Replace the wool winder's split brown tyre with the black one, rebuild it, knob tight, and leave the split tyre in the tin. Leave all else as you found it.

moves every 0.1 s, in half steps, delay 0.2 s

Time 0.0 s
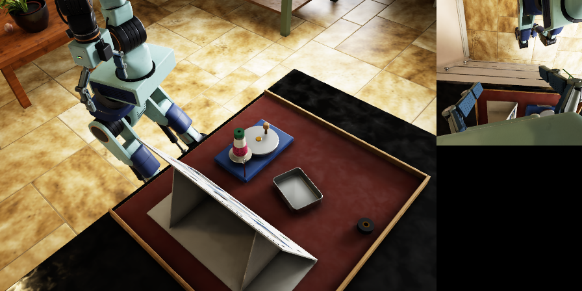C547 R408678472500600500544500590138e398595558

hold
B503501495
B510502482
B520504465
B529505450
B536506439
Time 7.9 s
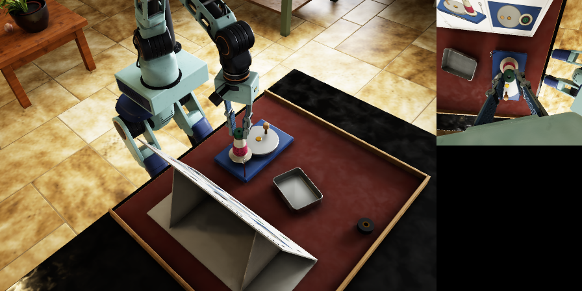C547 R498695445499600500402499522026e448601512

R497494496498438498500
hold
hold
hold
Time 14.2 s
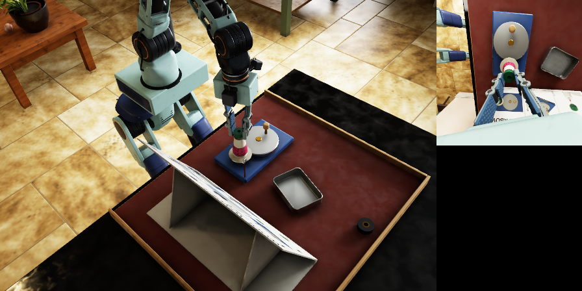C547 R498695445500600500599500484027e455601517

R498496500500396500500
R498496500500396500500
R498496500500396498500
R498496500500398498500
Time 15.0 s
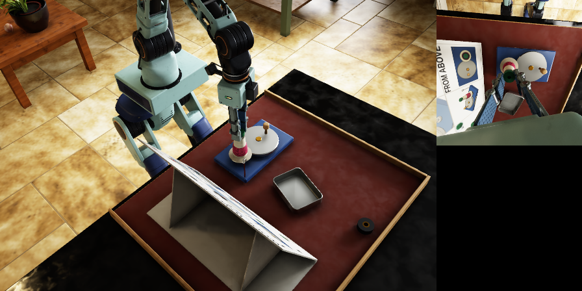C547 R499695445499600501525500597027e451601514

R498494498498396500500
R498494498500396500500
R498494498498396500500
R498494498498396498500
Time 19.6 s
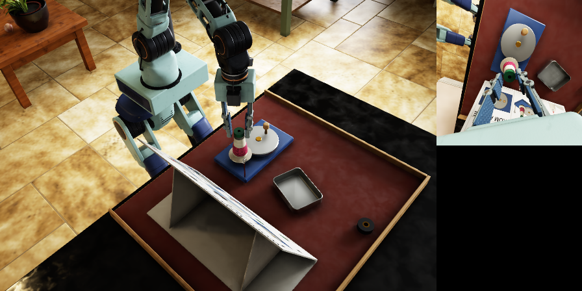C547 R498694445500600500594500466037e455601517

R500500500500602500500
R500500500502602500500
R500502500502604500500
R500500500500604500500
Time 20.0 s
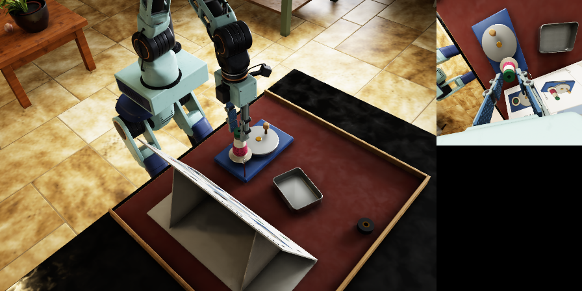C547 R498694445500600500533500406037e457601518

R500500500500602500500
R500500500500604500500
R500502500500586500500
R500500500500542500500
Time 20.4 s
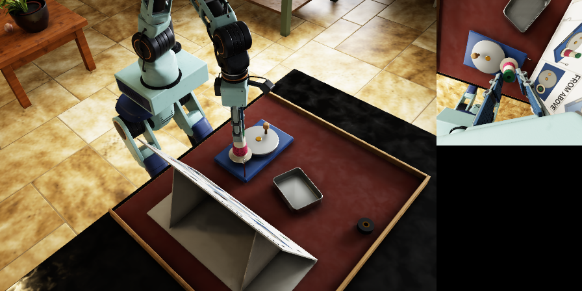C547 R498695445500600500459500409037e459601520

R500500500500512500500
hold
R500500500500500500484
hold
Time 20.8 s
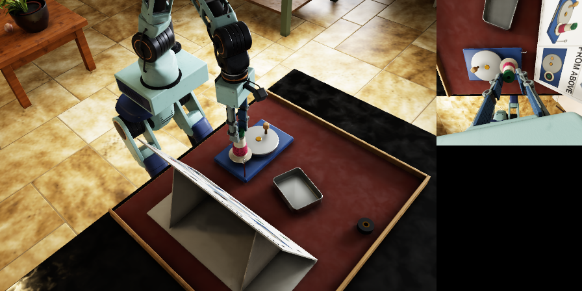C547 R498695445500600500449500414037e459601520

hold
hold
hold
hold
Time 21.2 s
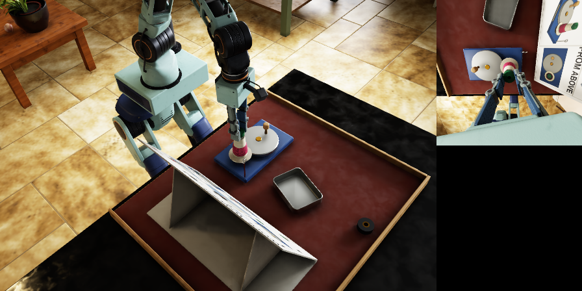C547 R498695445501600500449500414027e459601520

R498500498500480500500
R498498498500438500500
R498498498498408500500
R498498498498396500500
R498498498498396500500
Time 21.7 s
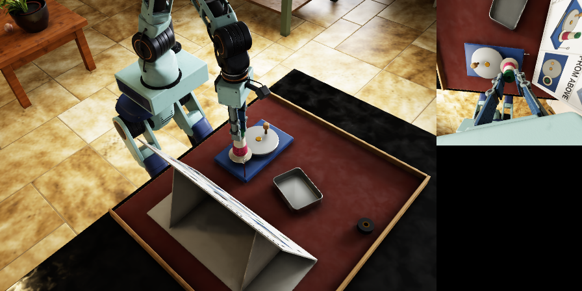C547 R498695445501600500486500401027e458601520

R498498498498394500500
R498498498498394500500
R498498498498394500500
R498498498498396500500
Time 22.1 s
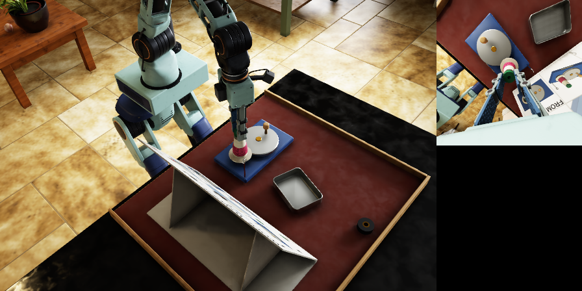C547 R498695445500600501552500415027e456601518

R498498498498396500500
R498496498498396500500
R498496498498396498500
R498496498498396498500
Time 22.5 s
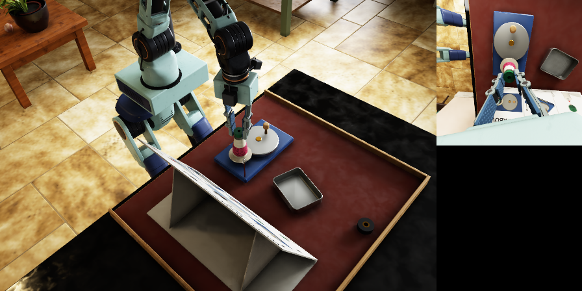C547 R498695445500600501597500476027e454601517

R498496498498394500500
R498496498500394500500
R498496498500394500500
R498496498498394498500
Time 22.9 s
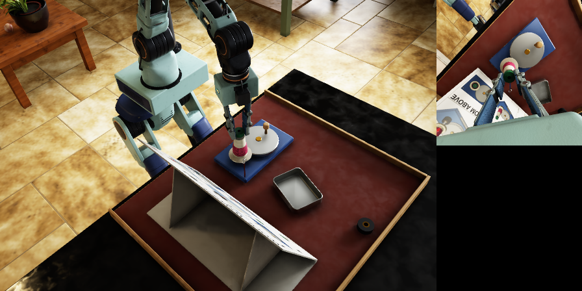C547 R498695445500600500585500552027e453601515

R498496498500396498500
R498496498500396500500
R498494498498396500500
R498494498500394500500
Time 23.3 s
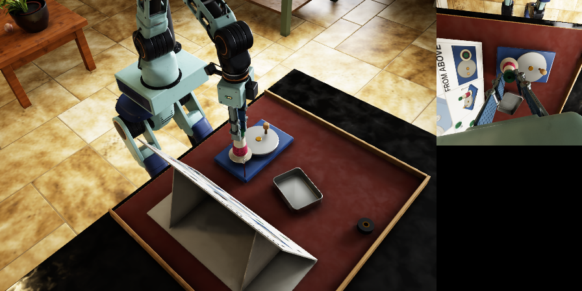C547 R498695445500600500514500599027e451601514

R498494498500396500500
R498494498498396500500
R498494498498396500500
R498494498498394498500
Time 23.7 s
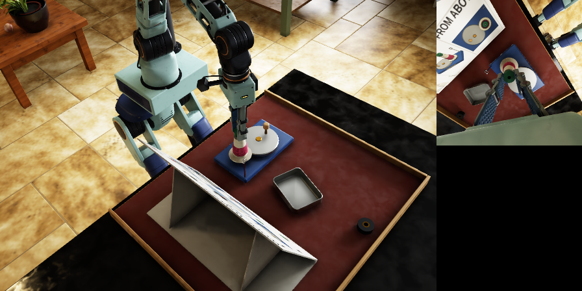C547 R498694445499600500440499580027e449601513

R498494498498394498500
R498494498498396500500
R498494498498396500500
R498494498500416498500
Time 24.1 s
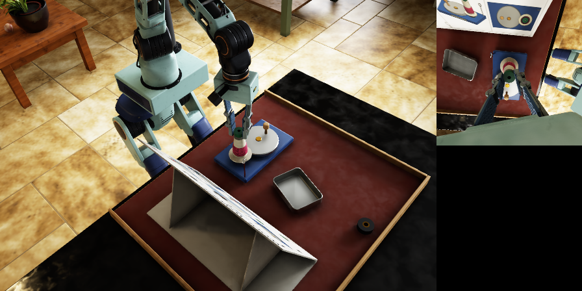C547 R498694445499600500403499523027e447601512

R498494498500456498500
hold
hold
R498500500500500500500
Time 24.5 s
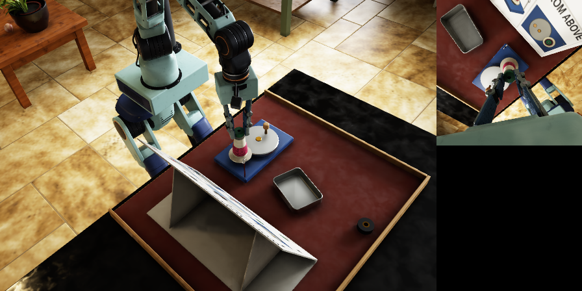C547 R498694445500600500403500475027e446601511

hold
hold
hold
R500500500500500500500
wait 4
R500500500500500500515
R500500500500500500510
hold
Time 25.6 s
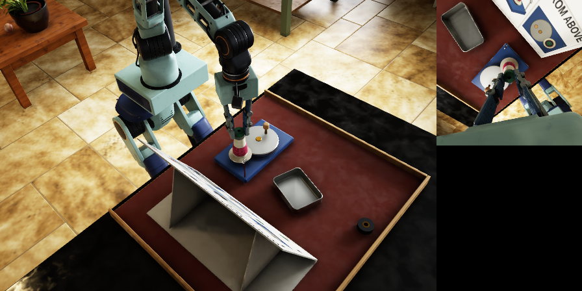C547 R498694445500600500403500474027e446601511

hold
R500498500500524500500
R498496500500566500500
R498494500500596500500
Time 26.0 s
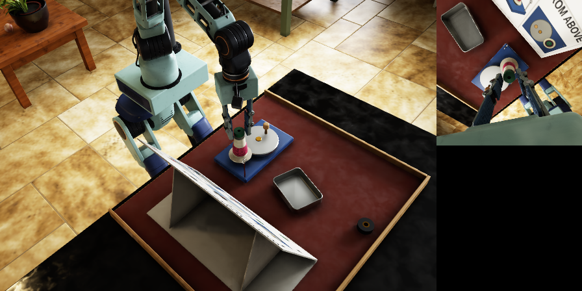C547 R498694445500600500403500477037e447601511

R500498500500602500500
R500500498500604500500
R500500500500604500500
R500500500500604500500
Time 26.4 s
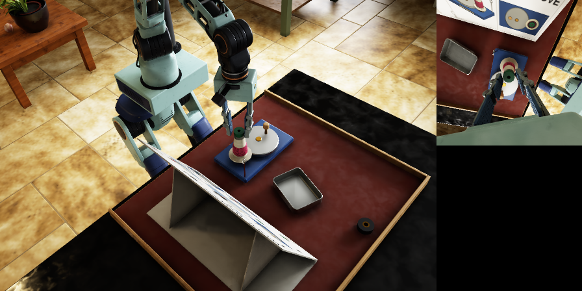C547 R498694445500600500415500553037e448601513

R500500500500604500500
R500500500500606500500
R500500500502604500500
R500500500502604500500
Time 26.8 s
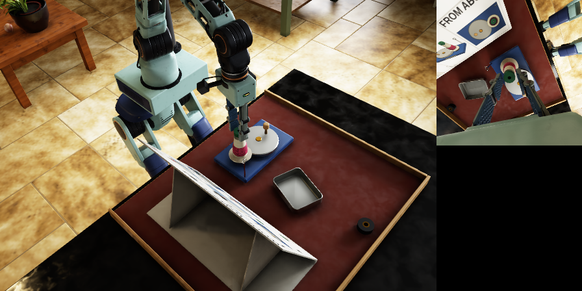C547 R498694445500600500468500595037e450600514

R500502500500604500500
R502502500500604500500
R502500500502602500500
R500500500502602500500
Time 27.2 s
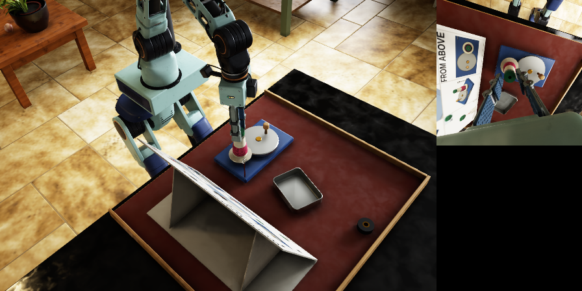C547 R498694445500600500545500589037e451601515

R498500500500604500500
R500500500500604500500
R500500500500602500500
R500500500502604500500
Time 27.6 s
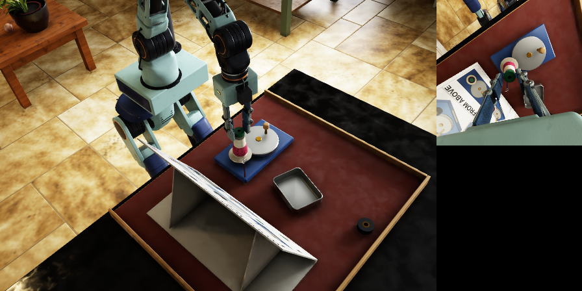C547 R498694445500600500595500531037e453601517

R500500500502604500500
R500502500500604500500
R500502500500602500500
R500500500500602500500
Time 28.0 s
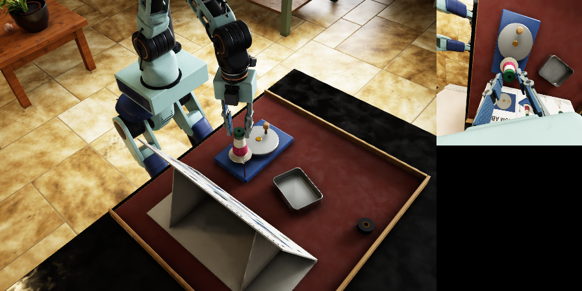C547 R498694445501600500589500455037e455601518

R500500500502604500500
R500500500502604500500
R500500500500604500500
R500500500500602500500
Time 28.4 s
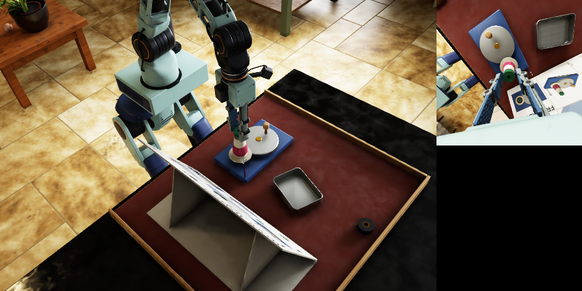C547 R498694445501600500522500402037e457601519

R500500500500604500500
R500502500500580502500
R500502500500540500500
hold
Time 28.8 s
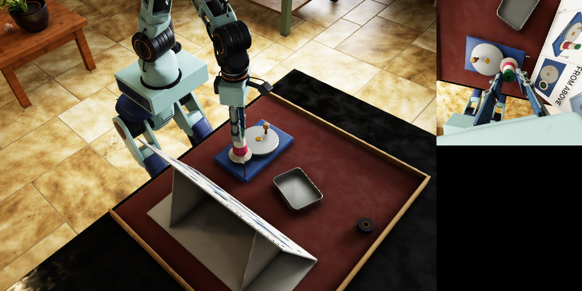C547 R498694445500600500458500409037e459601520

R498498500500500500500
R500498500500498500484
hold
hold
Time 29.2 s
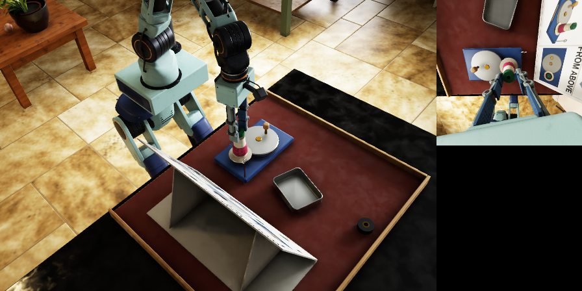C547 R498694445500600500449500414034e459601520

hold
hold
hold
R498500498500476500500
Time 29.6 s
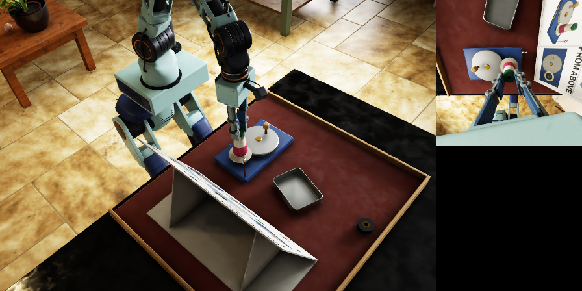C547 R498694445501600500449500414027e459601520

R498500498500436500500
R500500498500406500500
R500500498498396500500
R498500498498394500500
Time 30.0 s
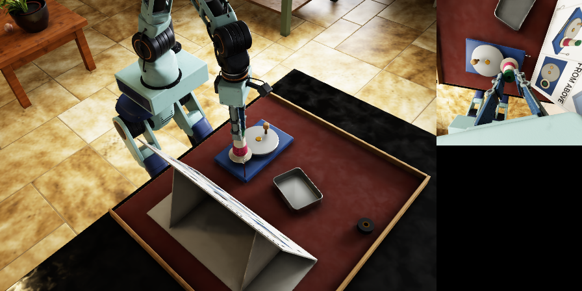C547 R498694445501600500497500400027e458601519

R498498498498394500500
R498498498498396500500
R498498498498396500500
R498498498498396500500
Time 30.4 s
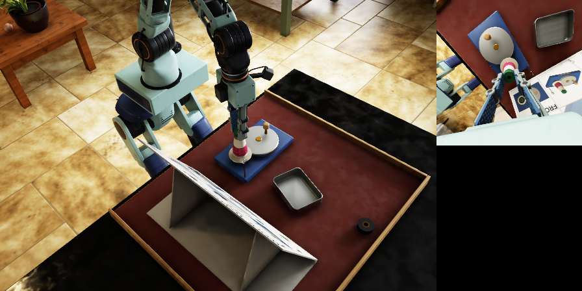C547 R498694445500600501569500428027e456601518

R498498498498396500500
R498498500498396500500
R498498500498396500500
R498498498500396498500
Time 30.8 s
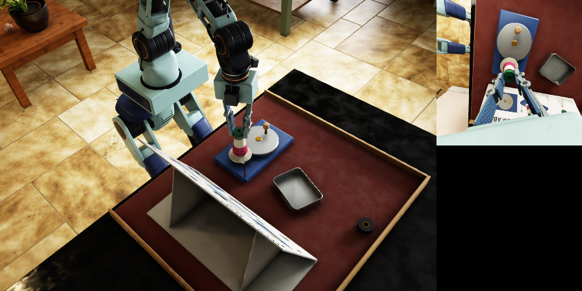C547 R498694445500600500600500498027e454601517

R498498498500396498500
R498496500498394500500
R498496500498396500500
R498496498500396500500
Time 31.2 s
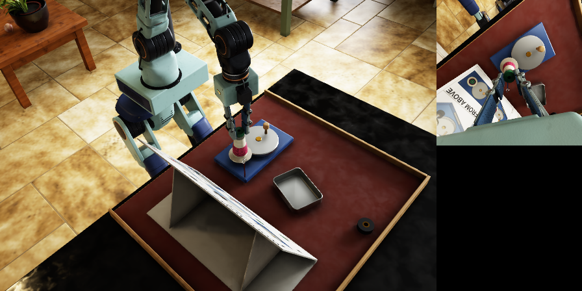C547 R498694445500600500579500562027e452601516

R498496498500394500500
R498496498498396498500
R498496498498398498500
R498496498500396500500
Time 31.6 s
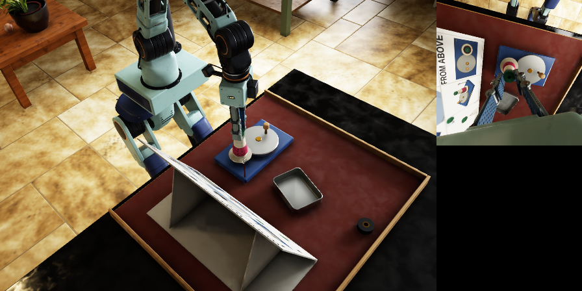C547 R498694445500600500502500600027e451601514

R498496498498394500500
R498496498498394500500
R498496498498396500500
R498494498498398500500
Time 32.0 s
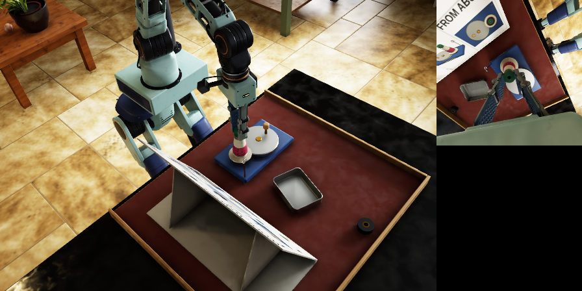C547 R498694445500600500438499578027e449601513

R498494498498396500500
R498494498498396498500
R498494498498396498500
R498494498498418498500
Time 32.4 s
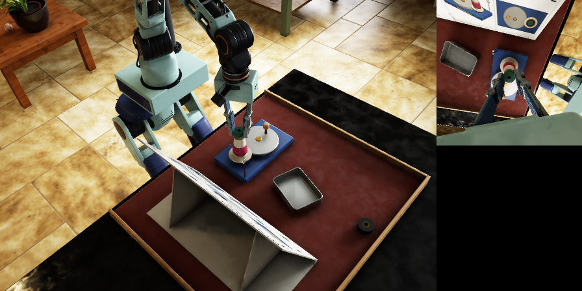C547 R498694445500600500400500502027e447601512

R498494498498460498500
hold
hold
R498500500500500500500
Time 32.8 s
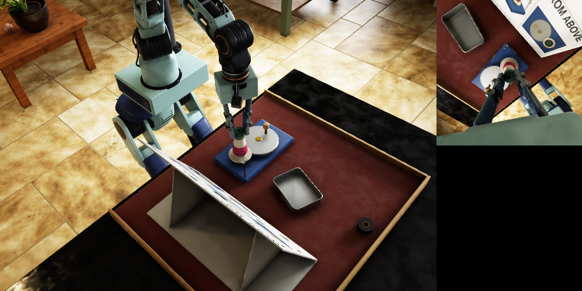C547 R498694445500600500403500474027e446601512

hold
hold
hold
R500500500500500500500
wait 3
R500500500500500500514
R500500500500500500510
hold
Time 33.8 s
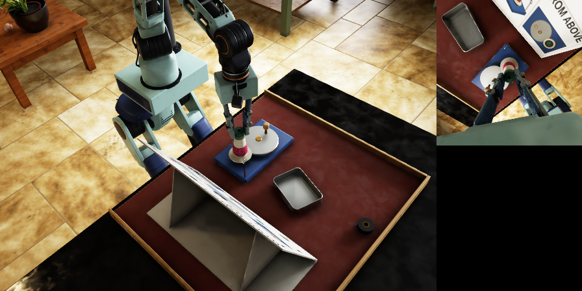C547 R498694445500600500403500474029e446601511

hold
hold
R500498500500530500500
R498496498500572500500
R498496498500598500500
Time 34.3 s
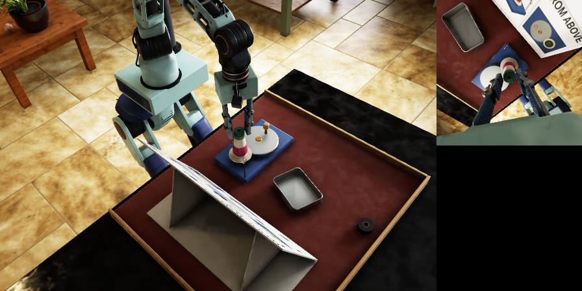C547 R498694445500600500402500482037e446601512

R500498500500604500500
R500500500500604500500
R500500500500604500500
R500500500500602500500
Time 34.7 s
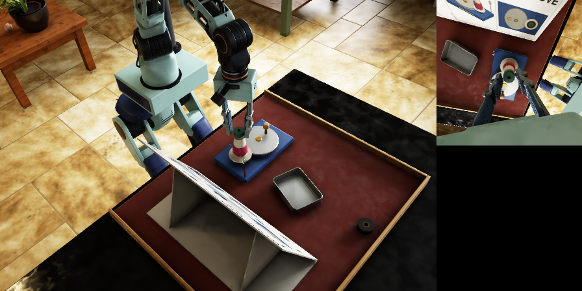C547 R498693445500600500412500547037e448601513

R500500500500602500500
R500500500502604500500
R500500500502604500500
R500502500500604500500
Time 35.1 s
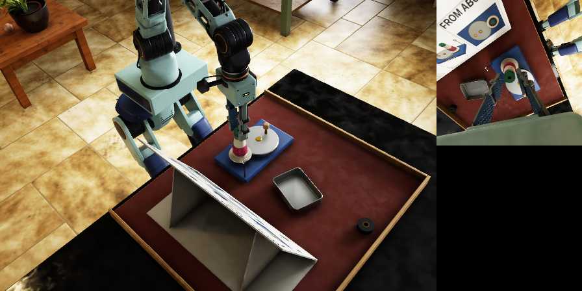C547 R498693445500600500480500598037e450601514

R500502500500604500500
R500500500500604500500
R502500500502602500500
R500500500502604500500
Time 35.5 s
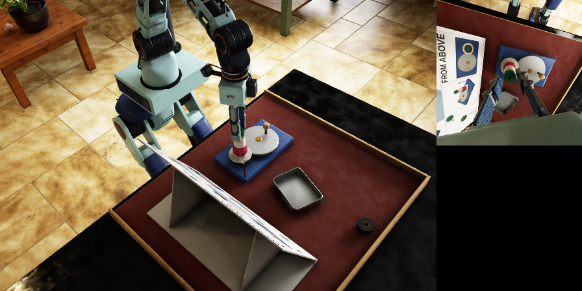C547 R498694445500600500555500584037e451601515

R500500500500604500500
R500500502500604500500
R500500500500604500500
R500502498500604500500
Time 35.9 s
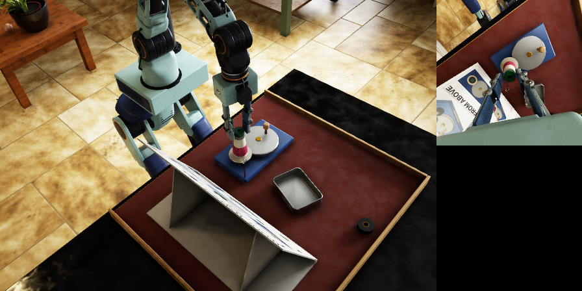C547 R498694445500600500595500530037e453601517

R500502500502604500500
R500500502502604500500
R500500500500604500500
R500500500500604500500
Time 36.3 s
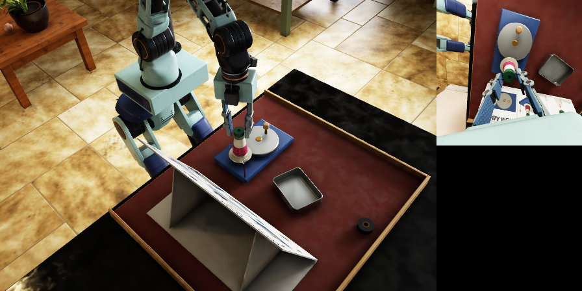C547 R498694445500600501589500454037e455601518

R500500500500604500500
R500500500500604500500
R500502500500604500500
R500502500500604500500
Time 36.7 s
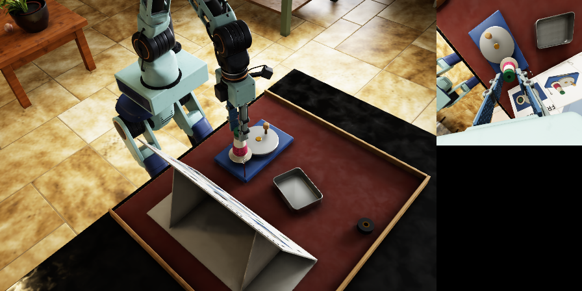C547 R498694445500600500530500404037e457601519

R500500500502604500500
R500500500500576500500
R500500498500534500500
hold
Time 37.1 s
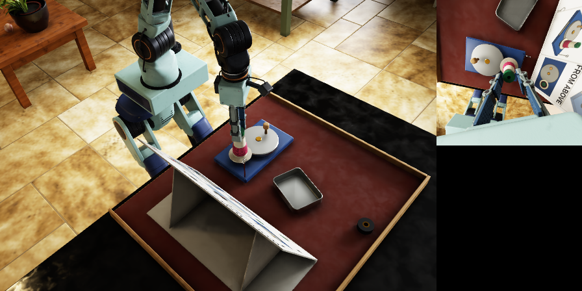C547 R498694445500600500452500412037e459601520

R500500500500500500484
R500500500
hold
hold
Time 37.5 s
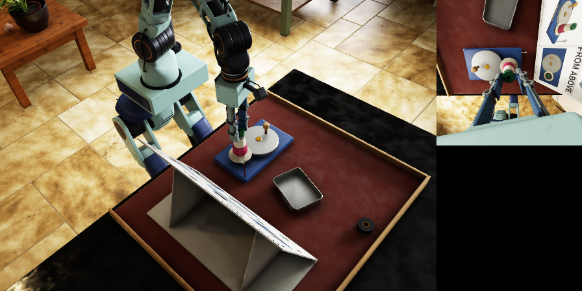C547 R498694445500600500449500414031e459601520

hold
R498498498500472500500
R498498498500430500500
R500498498498402500500
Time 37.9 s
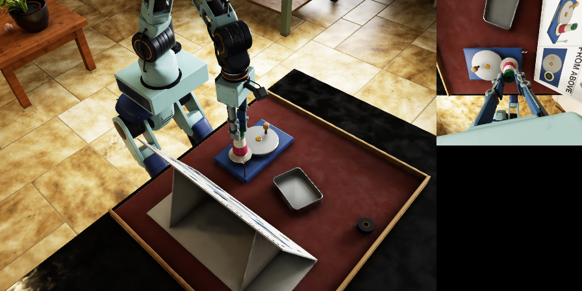C547 R498694445500600500451500413027e459601520

R500498498498394500500
R498498498500394500500
R498498498500394500500
R498498498498394500500
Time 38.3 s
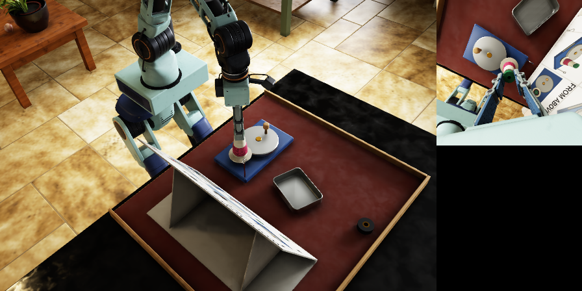C547 R498694445500600500531500405027e457601519

R498498498498396500500
R498496498500394500500
R498496498500394500500
R498496500498392498500
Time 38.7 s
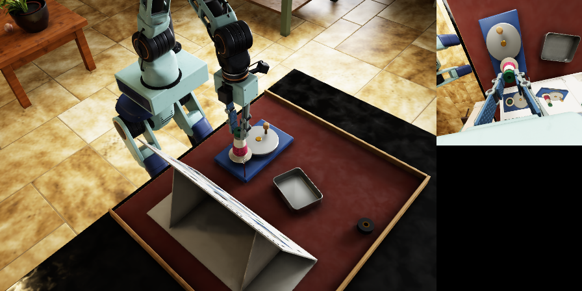C547 R498694445500600501589500455027e455601517

R498496500498394498500
R498496500498394500500
R498496498500394500500
R498496498500394500500
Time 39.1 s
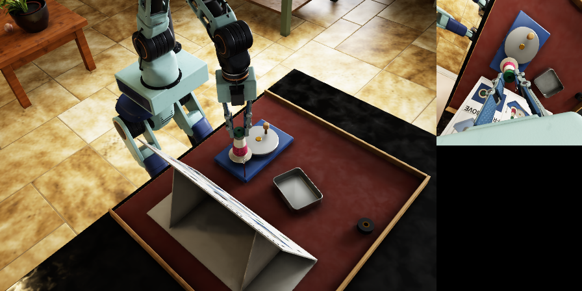C547 R498694445500600500594500533027e453601516

R498496500498394500500
R498496500498392500500
R498496498500394500500
R498494498500394500500
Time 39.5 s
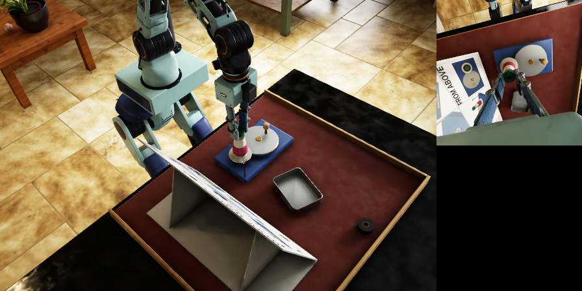C547 R498694445500600500551500586027e451601515

R498494498498394498500
R498494498498394498500
R498494498498394500500
R498494498498394500500
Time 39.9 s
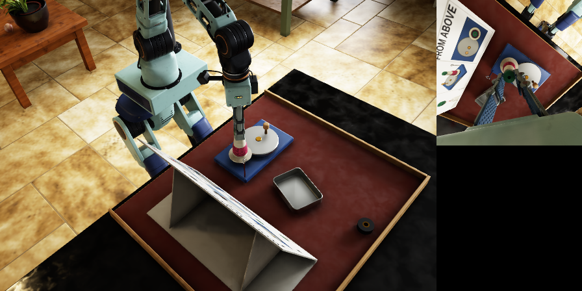C547 R498694445500600500464500593027e449601514

R498494498498394500500
R498494498498394500500
R498494498498394498500
R498494498498422498500
